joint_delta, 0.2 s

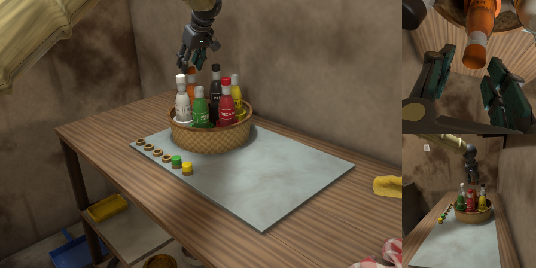R joints 123 -2 28 61 6 -50 -67, 953 132 249, 10 49 -86, -98 19 0, 48. Torso joints 589. Camera 142 -732 581, 62 64 -45, 69 -72 -6

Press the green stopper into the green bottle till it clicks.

hold
